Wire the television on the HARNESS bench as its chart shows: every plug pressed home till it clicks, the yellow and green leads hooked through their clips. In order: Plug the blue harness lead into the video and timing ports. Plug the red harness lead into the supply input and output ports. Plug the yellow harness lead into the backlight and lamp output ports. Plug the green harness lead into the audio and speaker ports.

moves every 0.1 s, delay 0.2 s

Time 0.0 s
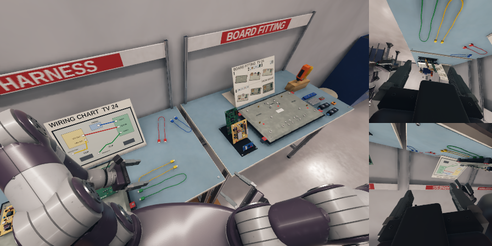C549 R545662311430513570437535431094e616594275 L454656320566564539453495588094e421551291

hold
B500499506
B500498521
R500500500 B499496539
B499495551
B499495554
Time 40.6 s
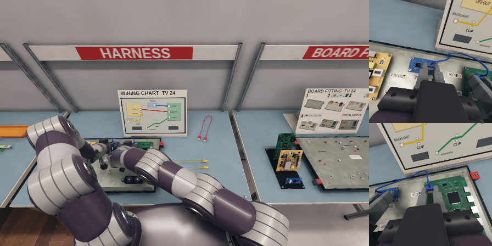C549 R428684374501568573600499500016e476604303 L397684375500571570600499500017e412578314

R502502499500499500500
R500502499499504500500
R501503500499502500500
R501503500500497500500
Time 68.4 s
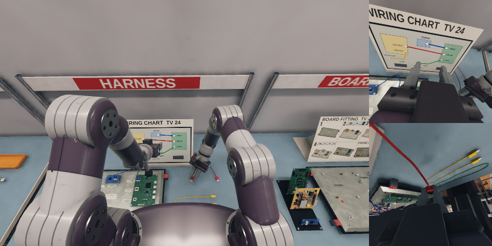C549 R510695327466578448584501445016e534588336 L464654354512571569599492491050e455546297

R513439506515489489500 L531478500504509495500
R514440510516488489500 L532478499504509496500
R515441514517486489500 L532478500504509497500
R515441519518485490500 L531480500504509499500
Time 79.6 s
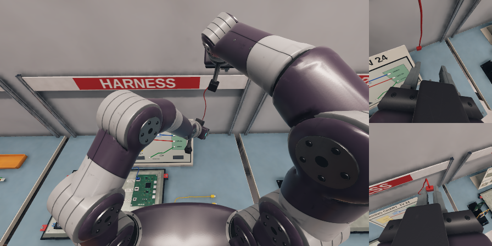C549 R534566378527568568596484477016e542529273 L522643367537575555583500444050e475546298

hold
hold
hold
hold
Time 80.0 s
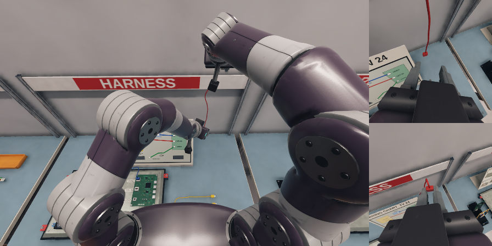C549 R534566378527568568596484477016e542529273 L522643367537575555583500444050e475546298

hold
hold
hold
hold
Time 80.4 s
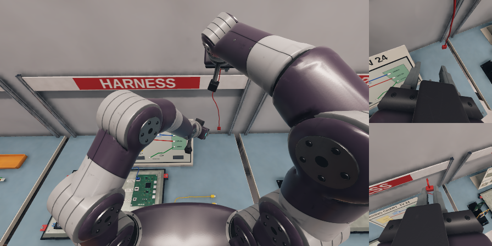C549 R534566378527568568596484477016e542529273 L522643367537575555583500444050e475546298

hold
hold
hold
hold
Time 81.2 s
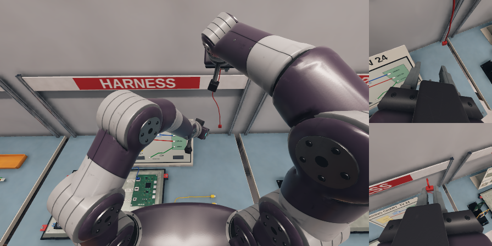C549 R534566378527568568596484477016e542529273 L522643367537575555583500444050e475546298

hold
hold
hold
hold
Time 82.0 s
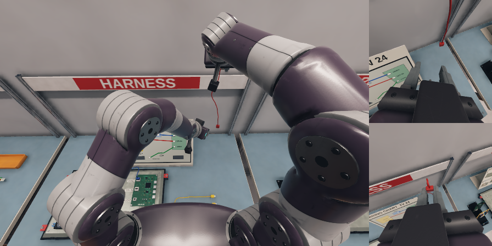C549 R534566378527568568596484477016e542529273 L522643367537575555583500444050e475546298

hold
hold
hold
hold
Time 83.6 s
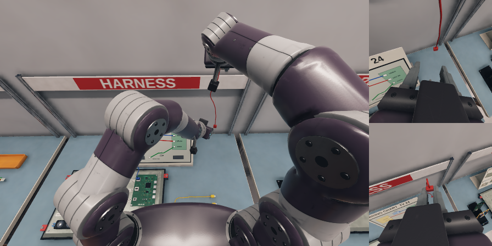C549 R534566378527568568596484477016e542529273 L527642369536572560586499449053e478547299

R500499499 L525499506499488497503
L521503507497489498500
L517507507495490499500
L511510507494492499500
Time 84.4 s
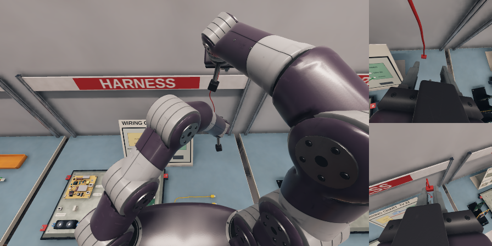C549 R534566378527568568596484477016e542529273 L541647375520576561597493476056e493554304

L500503503
L500502501
L500501500
L499501500
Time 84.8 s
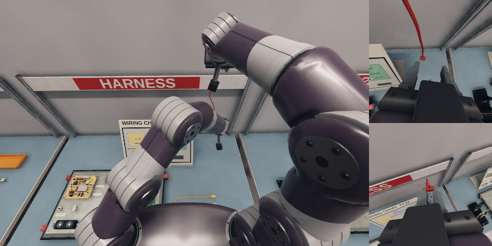C549 R534566377527568568596484477016e542529273 L542650378520578560597493476056e495557307

L499500500
hold
hold
hold
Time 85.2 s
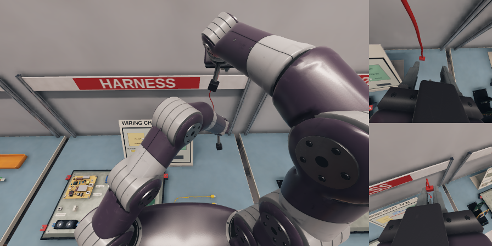C549 R534566378527568568596484477016e542529273 L542650378520578560597493476056e495558307

hold
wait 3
L493498498500499500500
L487498498500498501500
L483497498499498501500
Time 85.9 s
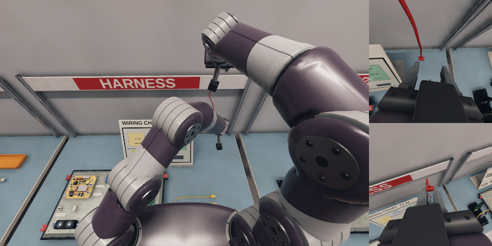C549 R534566378527568568596484477016e542529273 L542650378520578560597493476056e495558307

L481497498499498502500
L482498499499498502500
L485500500499498501500
L491501501
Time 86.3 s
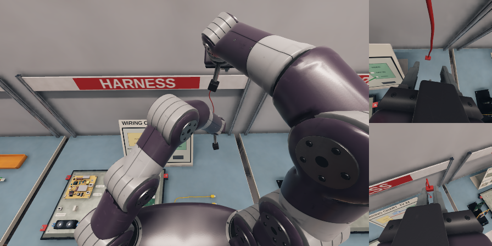C549 R534566378527568568596484477016e542529273 L536649378517578560598494479056e492556307

L497502501
L499502501
L500502501
hold
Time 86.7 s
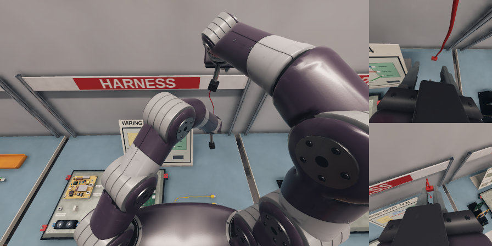C549 R534566378527568568596484477016e542529273 L533650379516579559598495480056e491555308

L499500500
hold
hold
hold
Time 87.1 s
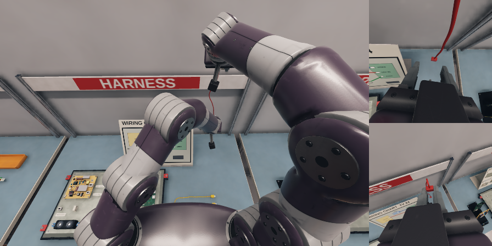C549 R534566378527568568596484477016e542529273 L533651379516579559598495481056e491556308

L502501500500499501497
L505504502500499501496
L508509505
L508512508
L506512509500499500500
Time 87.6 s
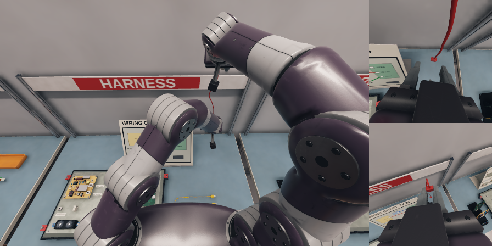C549 R534566378527568568596484477016e542529273 L534652380514579559598496481052e492557309

L503511509
L501508506501500500500
L500504504
L500501501
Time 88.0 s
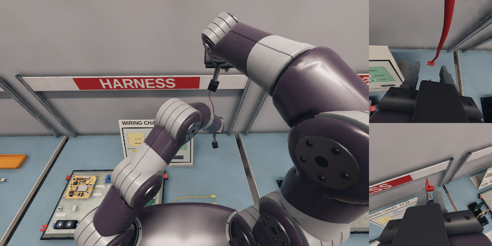C549 R534566378527568568596484477016e542529273 L536657384513580559598496483052e495563312

hold
hold
L499499499500500500488
hold
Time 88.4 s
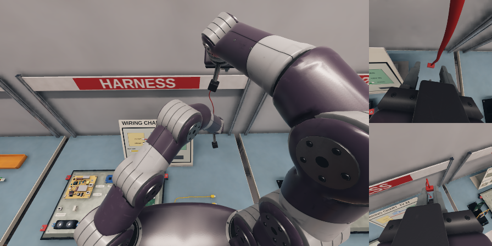C549 R534566377527568568596484477016e542529273 L537659385514579559598497482052e496565313

hold
hold
L499499499500500500460
hold
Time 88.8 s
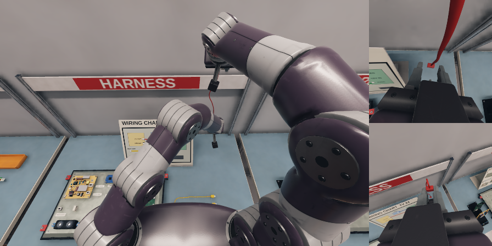C549 R534566377527568568596484477016e542529273 L537659385513579559598497482040e496565313

hold
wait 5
B498502500
B491508499
B481517497
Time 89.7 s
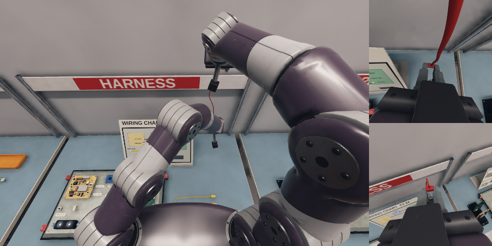C549 R534566377527568568596484477016e542529273 L537659385513579559598497482016e496565313

B471525495
B462532494
B456538494
B453541493
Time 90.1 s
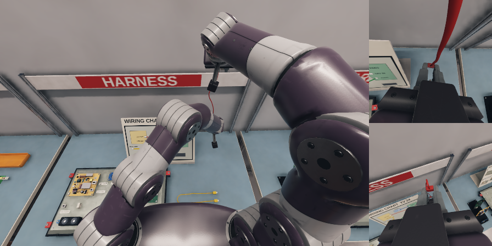C549 R533566376527568568596484478016e540529270 L536659384513580559598497482016e494564311

B451542492
B452541493
L500500500 B456538494
B461534494
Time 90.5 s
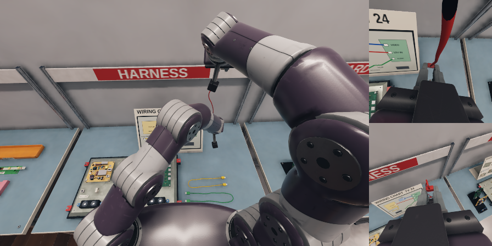C549 R534566377527568568596484477016e542529273 L537659385513579559598497482016e496565314

B469527495
B478519497
B488510498
hold
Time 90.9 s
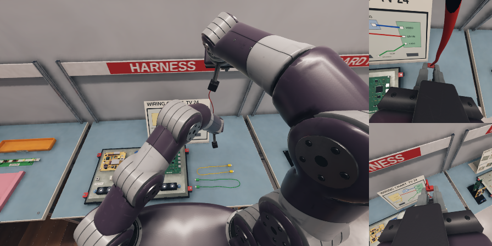C548 R534565378527568568596484477016e543529275 L537658386514579560598497482016e497565315

hold
hold
hold
hold
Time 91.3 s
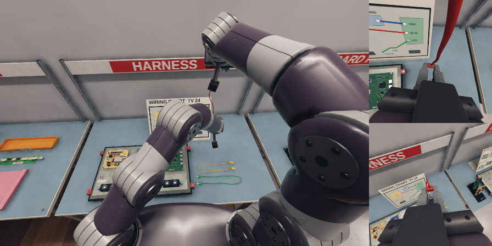C549 R534566378527568568596484477016e542529273 L537659385513579559598497482016e496565313

hold
hold
hold
hold
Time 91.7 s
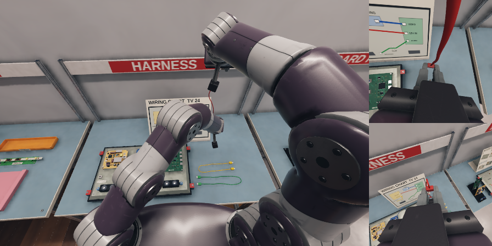C549 R534566377527568568596484477016e542529273 L537659385514579559598497482016e496565313

hold
hold
hold
R497501497500498501500 L495500497
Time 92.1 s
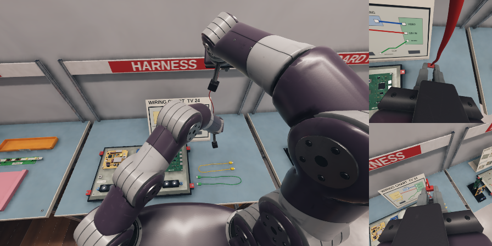C549 R534566378527568568596484477016e542529273 L537659385513579559598497482016e496565313

R494506498499495502500 L489501496501500502500
R491512498497492503500 L481503494501499503500
R486518496496488504500 L473505491502498505500
R481526495494484507500 L463508484503497507500
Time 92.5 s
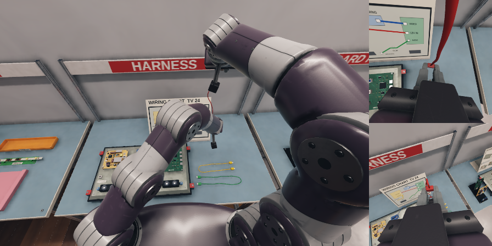C549 R533567377524569569597485481016e542529272 L535659385513579560598498482016e495564313

R476534494493481509500 L456509477504497508500
R471542495493480510500 L451511468504496508500
R468548496492481511500 L448513462504494508500
R467553497492485511500 L447513459504493507500
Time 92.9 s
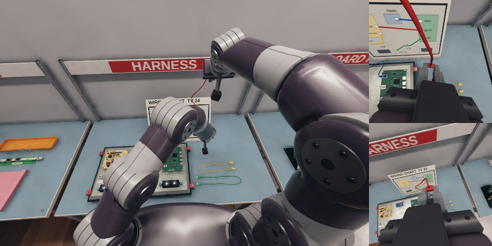C549 R526579376503576565600494503016e543529272 L521662379504577563599507485016e492561311

R466556497493489509500 L447513461504493505500
R467556497495493507500 L446513467503493503500
R467557496496496506500 L443513473502493501500
R467558495498499504500 L439513482502494499500
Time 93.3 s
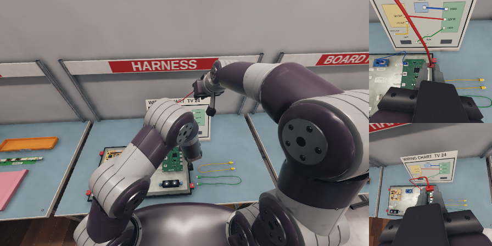C549 R513600375478581555597510524016e541531280 L500668363493573568599516493016e490559308

R468557493500502503500 L437513489501495498500
R469557491502503501500 L436512496500496498500
R471556489503504500500 L435511501499497497500
R472555486504505499500 L435511504499498496500
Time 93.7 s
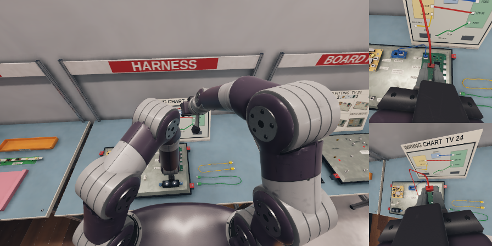C549 R500625374472581551595517526016e535537292 L475673356488572568599515501016e481563313

R472553485506506499500 L436510506499498496500
R472554483507506498500 L436510507498498497500
R473554482508506497500 L437510507498498497500
R475556481509507496500 L439511506498499496500
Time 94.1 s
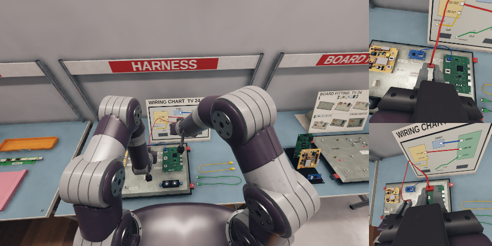C549 R489648370477578558597514519016e523547301 L449678357491574567600509504016e454567322

R476554482509507495500 L443511504498499496500
R477551484508505495500 L449510502498499497500
R480547486506503496500 L456510499498499498500
R485540489 L469511498
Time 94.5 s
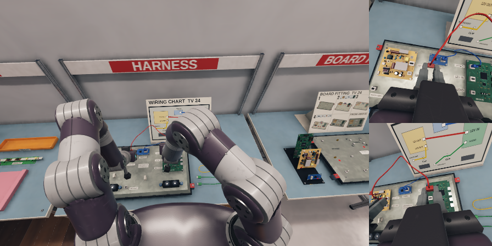C549 R478671363488572568599506511016e503565305 L424683361494576565600503506016e428570320

R490533492501500500500 L481512498
R494524495 L490511499
R497519497 L494510499
R498513497 L498508499
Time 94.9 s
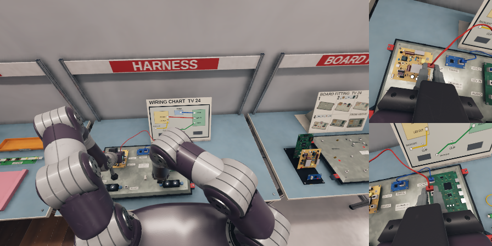C549 R472689360494568573600501508016e491583305 L410689361496577563600500506016e416575318

R499508498 L500506498
R500505499 L501504498
R501504499e502507498 L501503499e499503502
R501503499 L501503499e497504504
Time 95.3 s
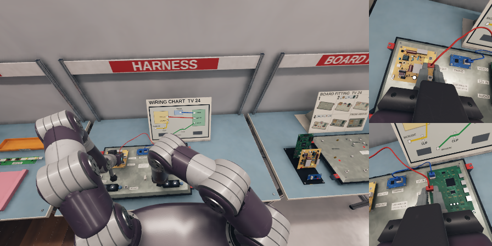C549 R470695359493569573600501508016e489589305 L408693361495577563600501506016e414579319

R501501499 L502502499
R501500499
hold
hold
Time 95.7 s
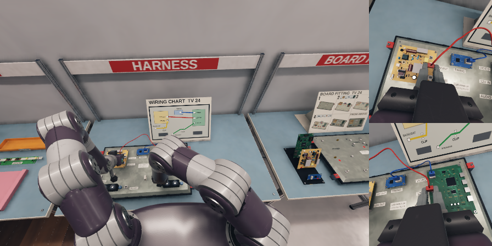C549 R470697359493569572600501508016e489590305 L408695361495577563600501506016e413580320

hold
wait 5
R502499499 L502499499
hold
R502499499
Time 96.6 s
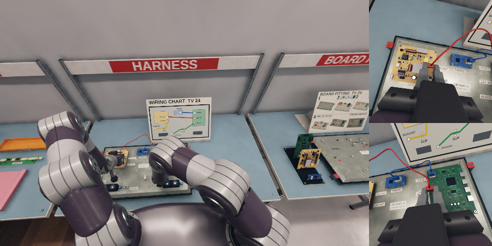C549 R470697359493569572600501508016e489591305 L408695361495577563600501506016e413581320

hold
hold
hold
hold
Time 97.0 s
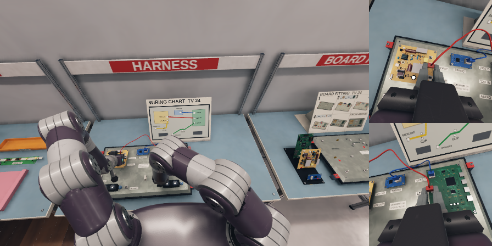C549 R470697359493569572600501508016e489590305 L408695361495577563600501506016e413581320

R502501500 L503502501
R503504501501500500500 L504505502
R504507502 L504504502
R505508503501500500500
R505506502 L503503500501501500500
R504505501 L504506501
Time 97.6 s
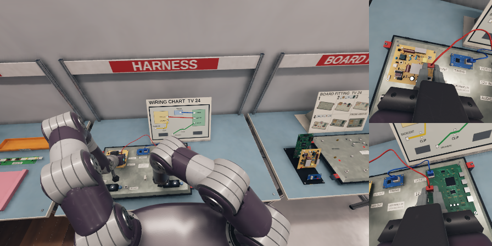C549 R471699360493568573600501508016e489592306 L409696362495577563600501507016e414582321

R502504501 L503505501
R501503501 L501503501
R500502500500498500500 L500502500500498500500
R500502500 L500502500
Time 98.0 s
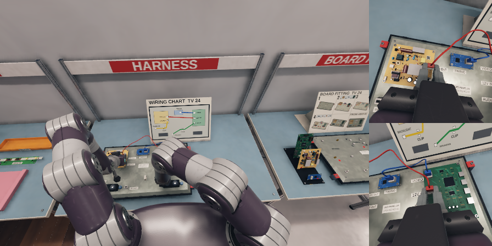C549 R472701361493568573600501508016e490595307 L410699362496577564600501506016e414585322

R501502499500501500500 L500501499500501500500
R501502498500504500500 L501501498500504500500
R502502498500501500500 L502502498500501500500
R503503499499496500500 L503502498499496500500
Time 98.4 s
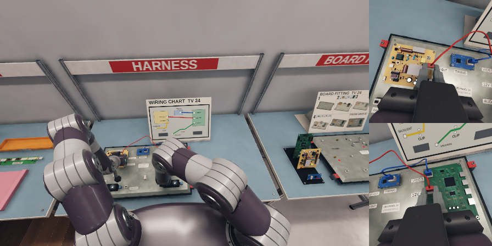C549 R472702361493567574600501509016e489596307 L409699363496577564600500506016e413586323

R504503499499498500500 L504502499499498500500
R503504499499503500500 L503503500499503499500
L502504499499503499500
R502505499499500499500
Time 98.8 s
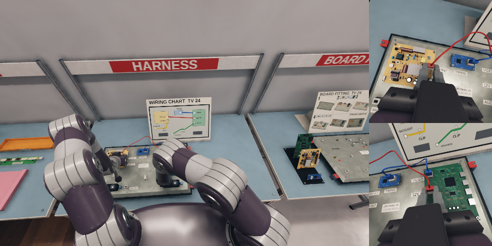C549 R472702361491567574599502510016e490597308 L410700363494576565600501508016e414586323

L502504499498499500500
R502504499498499500500
hold
hold
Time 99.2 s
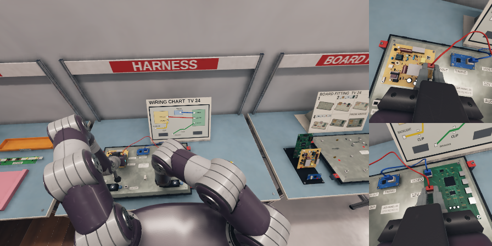C549 R472703362493566575600502508016e489597307 L409700363496576565600501506016e413587323

hold
R502502499499500500500
R501500499500500500510
R501499499500500500506
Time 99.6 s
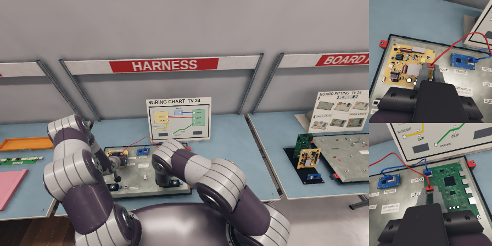C549 R472703362492566574600502508016e489597308 L409700363496576565600501506016e413587323

hold
hold
hold
hold
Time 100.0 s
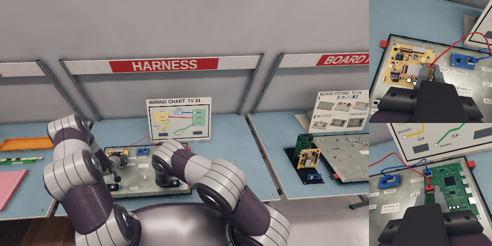C549 R472702361492566575600502508022e489597307 L409700363496576565600501506016e413587323

R501499500500501500500
R501498499498502499500
R501498499496502498500
R500498499
R501499499
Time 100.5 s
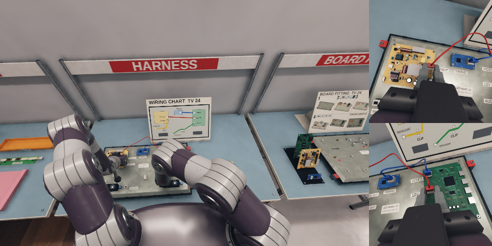C549 R472702361494567574600502507022e489597307 L409700363496576564600501506016e413587323

hold
R501499500499500500477
hold
hold
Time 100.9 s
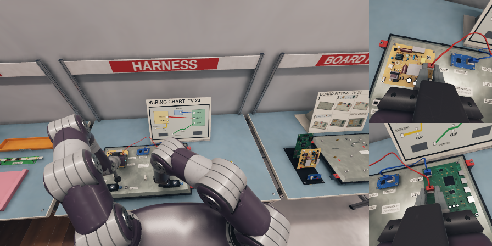C549 R472702361495569572600500506022e489595307 L409700363496576564600501506016e413587323

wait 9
R501500500
hold
hold
R502504500 L502505498
R503508500499500500500 L502507498
R503510500498500499500 L503508498
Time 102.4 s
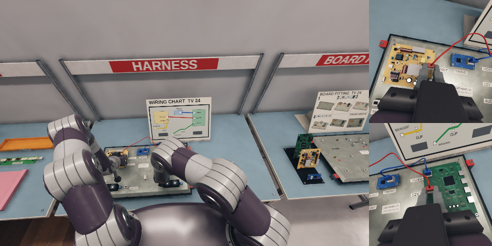C549 R472702361495569572600501506016e489595308 L409700363496576565600501506016e413587323

R503510500 L503508498
L502507499
hold
R502505500 L502503499
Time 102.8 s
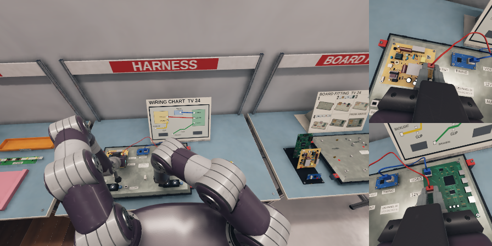C549 R472703362495569572600500506016e489596308 L409701363495576565600501506016e413588324

R502503500 L502502499
R502501500 L502500500
R501500500 L502498500
R501499500
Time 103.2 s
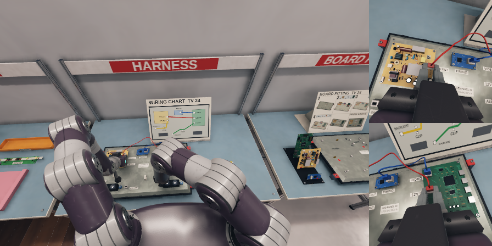C549 R472703361496569572600500506016e489596308 L409701363496576565600500506016e413588323

hold
hold
R501499500500500501510 L501498499501500500510
hold
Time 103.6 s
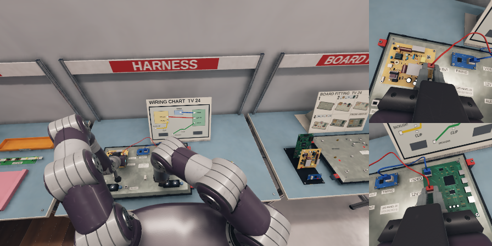C549 R472703361496571571600500506016e490595307 L410701363496577563600500506016e414587323

L501498500
hold
R501499498
L501498498
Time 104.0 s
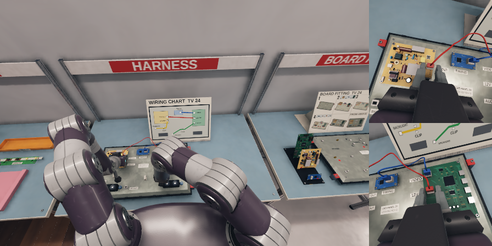C549 R472703361495571571600500506026e489595307 L410701362496577564600500506026e414587323

R501496496 L501496496
R502493493 L501493494
R502490489 L502489491
R501487487 L502486487
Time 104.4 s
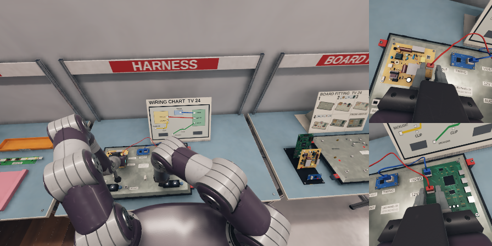C549 R472702360495571571600500506026e490595307 L410700362496577564600500506026e414586322

R502486488 L502484488
R502487491 L502484491
R502484494499499499500 L505479493499500500500
R502478495497497499500 L511472492498498500500
